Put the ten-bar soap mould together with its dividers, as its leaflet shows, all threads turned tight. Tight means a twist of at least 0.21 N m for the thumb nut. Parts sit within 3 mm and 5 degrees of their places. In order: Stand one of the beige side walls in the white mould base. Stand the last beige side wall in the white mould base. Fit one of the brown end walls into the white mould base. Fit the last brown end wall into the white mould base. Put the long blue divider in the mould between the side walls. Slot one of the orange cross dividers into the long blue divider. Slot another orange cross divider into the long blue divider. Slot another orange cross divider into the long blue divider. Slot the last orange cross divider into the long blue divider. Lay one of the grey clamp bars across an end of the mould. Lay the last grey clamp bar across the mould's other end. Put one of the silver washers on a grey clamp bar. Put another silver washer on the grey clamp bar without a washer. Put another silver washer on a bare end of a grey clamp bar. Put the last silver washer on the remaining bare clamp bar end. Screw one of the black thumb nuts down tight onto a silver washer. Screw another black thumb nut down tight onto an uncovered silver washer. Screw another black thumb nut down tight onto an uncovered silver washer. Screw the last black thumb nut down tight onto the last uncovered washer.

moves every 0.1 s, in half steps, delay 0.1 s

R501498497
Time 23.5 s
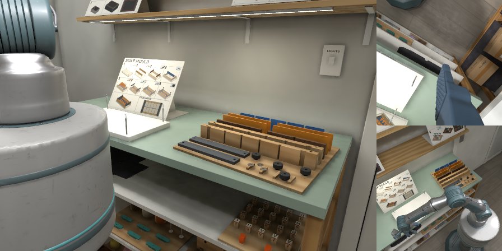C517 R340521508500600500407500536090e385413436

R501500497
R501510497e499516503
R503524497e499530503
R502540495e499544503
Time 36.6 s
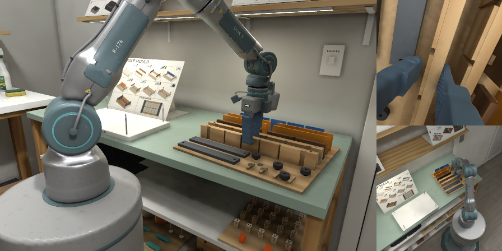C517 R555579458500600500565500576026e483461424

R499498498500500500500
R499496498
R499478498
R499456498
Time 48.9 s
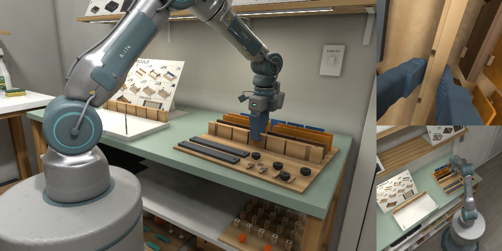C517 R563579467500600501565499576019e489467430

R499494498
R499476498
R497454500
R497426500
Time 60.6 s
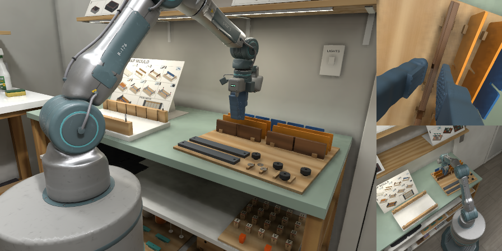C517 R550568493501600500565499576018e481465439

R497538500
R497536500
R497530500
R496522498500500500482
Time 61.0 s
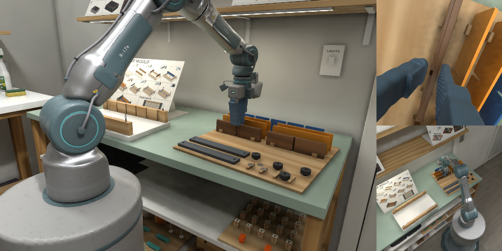C517 R550575493500600500565499576018e483467441

R497510497
hold
hold
hold
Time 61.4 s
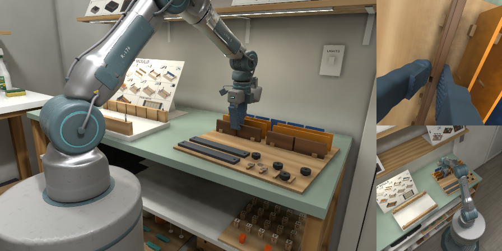C517 R550579493500600500565500576011e484468441

hold
R498494501
R498476501
R498454501
R500428500
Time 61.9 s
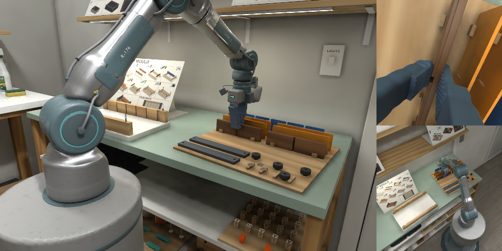C517 R550578493500600500566500576011e483468441

R494416500
R472422508502494499500
R446442520500486500500
R418462533500476500500
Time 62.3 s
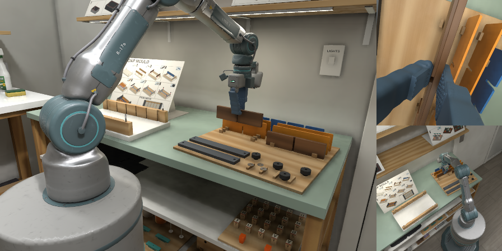C517 R548563494501600501564499576011e478463438

R399474540500470500500
R386480543501468502500
R381480545499468503500
R383480545499468503500
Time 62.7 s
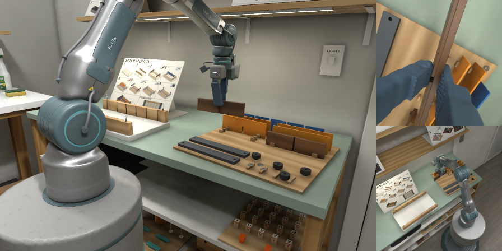C517 R529557501501600501548499587011e467457437

R384480545501468502500
R385482546501468502500
R382484546501468502500
R382490545501468504500
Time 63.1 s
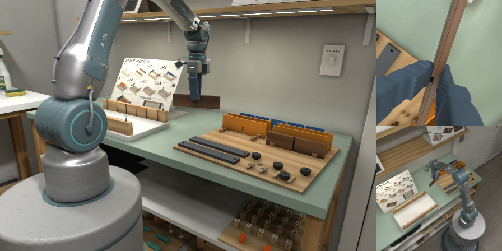C517 R506554511501600501528499596011e456454437

R383494545501466504500
R384498546500466502500
R382500547500468502500
R382498545500468502500
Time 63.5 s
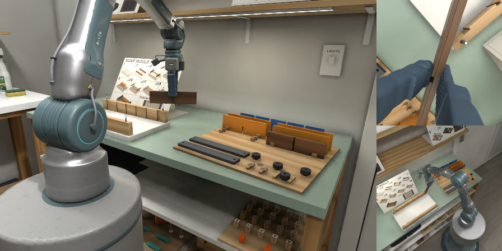C517 R479553521500600500501500600011e446452440

R384498545500468504500
R385498546502466504500
R385498546501466504500
R384498545502468502500
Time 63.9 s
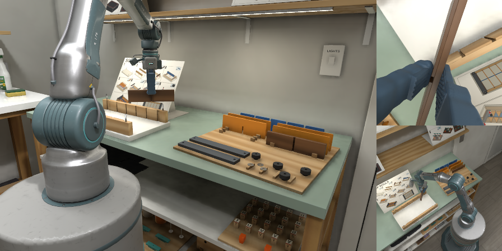C517 R456553531499600500478499598011e438454444

R383498545500468502500
R383498545499468502500
R386498547501466503500
R386498546501466503500
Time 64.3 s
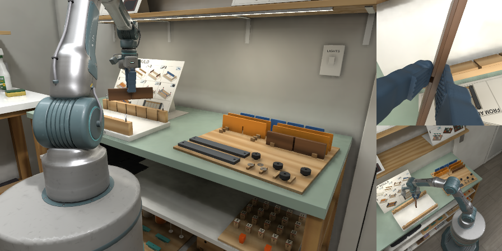C517 R432553540499600499457500590011e430457452

R387498545501468503500
R384498545501468503500
R385498545501468503500
R386498544500468503500
